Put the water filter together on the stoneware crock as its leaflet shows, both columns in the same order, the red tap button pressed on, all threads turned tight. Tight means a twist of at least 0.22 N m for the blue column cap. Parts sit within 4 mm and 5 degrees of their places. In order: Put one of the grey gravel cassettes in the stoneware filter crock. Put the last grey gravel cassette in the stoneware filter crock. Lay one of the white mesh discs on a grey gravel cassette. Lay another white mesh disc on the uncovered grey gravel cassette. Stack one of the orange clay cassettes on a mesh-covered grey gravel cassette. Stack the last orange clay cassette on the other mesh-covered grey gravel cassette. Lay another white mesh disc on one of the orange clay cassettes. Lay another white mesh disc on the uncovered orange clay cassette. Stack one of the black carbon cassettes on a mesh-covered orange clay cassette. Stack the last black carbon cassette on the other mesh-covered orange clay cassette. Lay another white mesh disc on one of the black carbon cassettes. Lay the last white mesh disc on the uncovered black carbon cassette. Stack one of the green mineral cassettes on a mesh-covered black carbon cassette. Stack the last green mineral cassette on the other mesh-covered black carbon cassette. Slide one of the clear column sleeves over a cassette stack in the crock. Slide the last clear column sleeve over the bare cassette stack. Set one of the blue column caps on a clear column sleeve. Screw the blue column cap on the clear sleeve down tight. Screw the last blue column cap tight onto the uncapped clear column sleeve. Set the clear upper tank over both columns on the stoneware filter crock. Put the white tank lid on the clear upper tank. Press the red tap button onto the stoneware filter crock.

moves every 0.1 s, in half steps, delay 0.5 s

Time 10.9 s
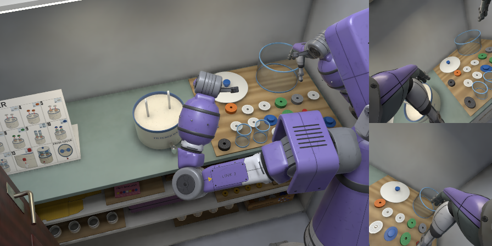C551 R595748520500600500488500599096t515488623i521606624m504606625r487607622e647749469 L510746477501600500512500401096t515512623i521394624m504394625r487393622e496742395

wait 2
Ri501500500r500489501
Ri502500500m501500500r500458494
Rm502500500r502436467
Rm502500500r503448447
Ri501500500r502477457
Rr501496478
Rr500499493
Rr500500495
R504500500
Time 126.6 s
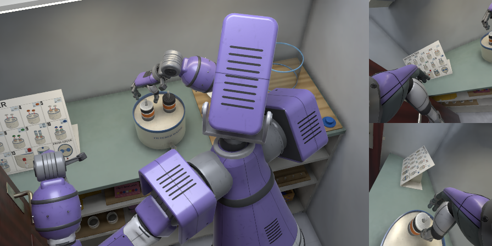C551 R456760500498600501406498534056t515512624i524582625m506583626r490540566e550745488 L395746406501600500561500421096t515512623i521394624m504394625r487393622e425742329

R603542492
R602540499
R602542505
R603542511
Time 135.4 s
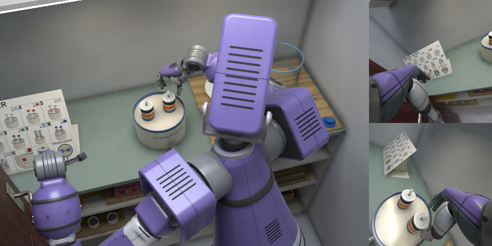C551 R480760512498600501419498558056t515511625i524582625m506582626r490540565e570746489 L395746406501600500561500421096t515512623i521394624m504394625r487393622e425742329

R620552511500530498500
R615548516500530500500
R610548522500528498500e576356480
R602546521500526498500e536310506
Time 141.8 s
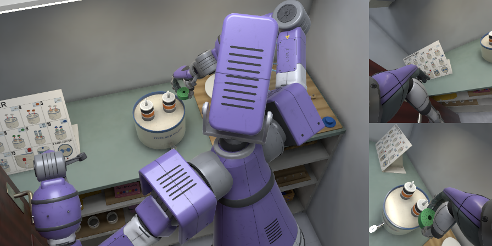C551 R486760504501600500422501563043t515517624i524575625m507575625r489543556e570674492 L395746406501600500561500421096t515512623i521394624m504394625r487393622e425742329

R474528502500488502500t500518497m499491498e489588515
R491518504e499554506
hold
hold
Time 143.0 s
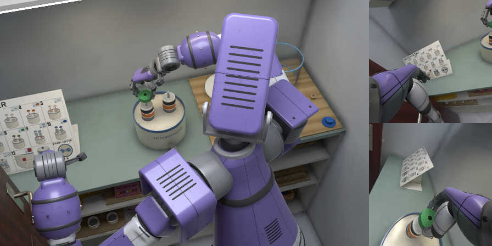C551 R453760501500600500406500534043t514517624i524575625m506575625r489543556e550700498 L395746406501600500561500421096t515512623i521394624m504394625r487393622e425742329

R579522539498522500500e564490500
R556524528498518500500
R535518517500512500500
R516510507
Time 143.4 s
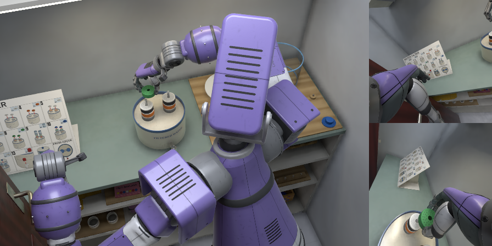C551 R460755505499600500409499541043t514517624i524575625m506575625r489543556e557691498 L395746406501600501561500421096t515512623i521394624m504394625r487393622e425742329

hold
hold
R500500500
R500502500
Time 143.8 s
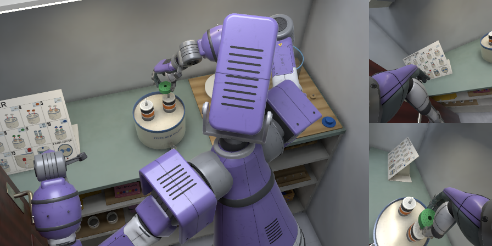C551 R473759511498600499415499552043t514517624i524575625m506575625r489543556e567691498 L395746406501600501561500421096t515512623i521394624m504394625r487393622e425742329

R500508500498500500500
R500512500e496496499
R500516502e496494499
R498518500t502518497e494494499
R500530500
R500532500
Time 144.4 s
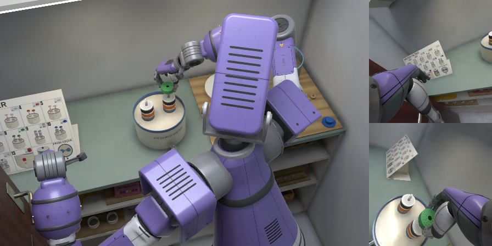C551 R473760511499600499415499553043t514517624i524575625m506575625r489543556e568692498 L395746406501600500561500421096t515512623i521394624m504394625r487393622e425742329

R500530500
R500524500t502514498i499493499m500493499
R500514500t500505500i500498500m500498500
Rt500499500i500501500m500501500
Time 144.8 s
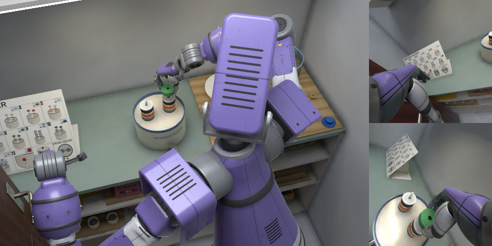C551 R473764511498600498415500553043t514517624i524575625m506575625r489543556e566691498 L395746406501600500561500421096t515512623i521394624m504394625r487393622e425742329

Rt500499500i500501500m500501500
Rt500499500i500502500m500502500
Rt500498500i500502500m500502500
Rt500495500i500505500m500505500r500499502
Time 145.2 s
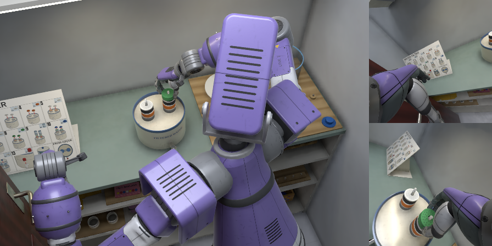C551 R473770511499600498415500553043t514517624i523575625m506575625r489543556e565694499 L395746406501600500561500421096t515512623i521394624m504394625r487393622e425742329

Rt500496500i500504500r500499505
Rt501498500
R500498500i500501500r501499506
R500484500m500501500r501499505
R504466501r500499504
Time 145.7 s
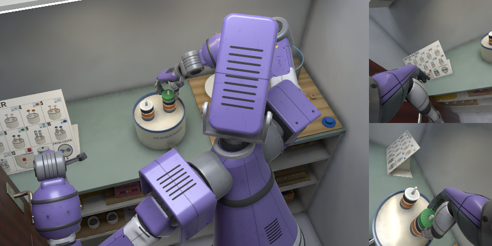C551 R473770511499600499415499553051t514513625i524579625m506579626r489542556e565694499 L395746406501600500561500421096t515512623i521394624m504394625r487393622e425742329

R529448501500506500500r500499503
R559442505500512500500
R590476508500516500500r500500501
R613520509500520498500
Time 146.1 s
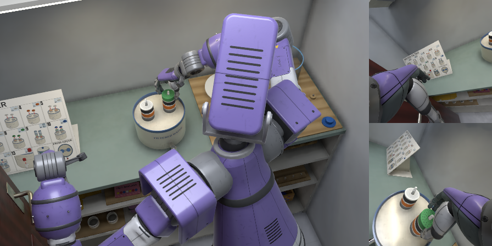C551 R473769511498600498415500553055t515511625i524582625m506582626r490541563e565693499 L395746406501600500561500421096t515512623i521394624m504394625r487393622e425742329

R625540510500524498500e611540474
R623542508500524500500e609550464
R625544508500524498500e608546454
R624542510500522498500e602542443
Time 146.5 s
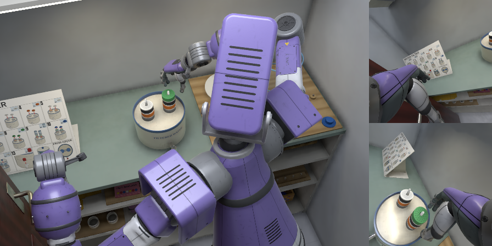C551 R485760512498600499419499559056t515511625i524582625m506582626r490540566e578689496 L395746406501600501561500421096t515512623i521394624m504394625r487393622e425742329

R621542509500522498500
R621540509500522498500
R623544508500522498500
R625544510500524498500
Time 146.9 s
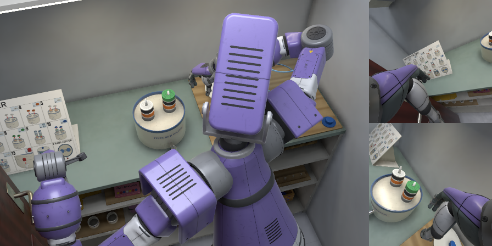C551 R512769514498600500431499573056t515511625i524582625m506582626r490540566e602698488 L395746406501600501561500421096t515512623i521394624m504394625r487393622e425742329

R621542509500524498500
R624542510500524498500
R624540510501522498500e537552401
R625544510501522498500
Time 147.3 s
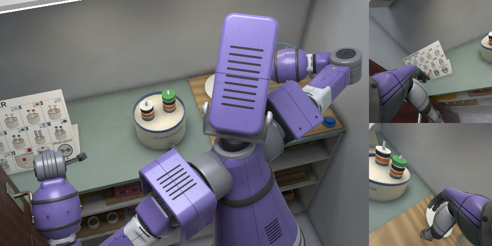C551 R539778516499600499444500583056t515511625i524582625m506582626r490540566e622711471 L395746406501600501561500421096t515512623i521394624m504394625r487393622e425742329

R619546509500522500500
R617550510500522500500e509530434
R609560509501518498500e501532452
R590564508501512498500e498522474
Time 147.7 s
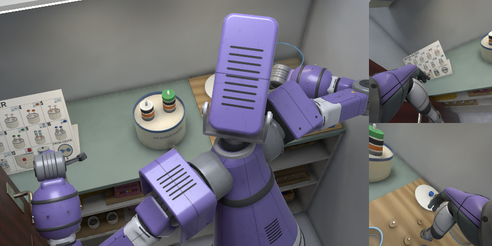C551 R566787518499600500460500592056t515511625i524582625m506582626r490540566e633722449 L395746406501600501561500421096t515512623i521394624m504394625r487393622e425742329

R563554504500508498500
R533538502
R513520501
hold
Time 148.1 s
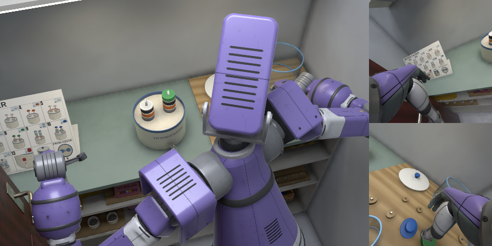C551 R591798520499600500474500597056t515511625i524582625m506582626r490540566e636729436 L395746406501600501561500421096t515512623i521394624m504394625r487393622e425742329

hold
R500512500
R500524500
R498532500
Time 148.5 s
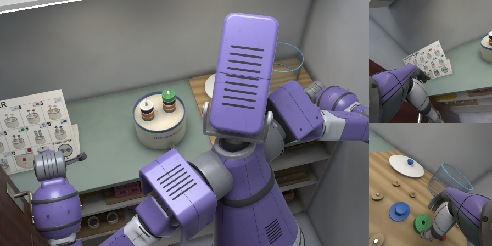C551 R600807521500600500477500597056t515511625i524582625m506582626r490540566e635731435 L395746406501600500561500421096t515512623i521394624m504394625r487393622e425742329

R500536500
R500532498
R500522498t500502500i500497500m500497500
R500512500t500508500i500492500m500491500
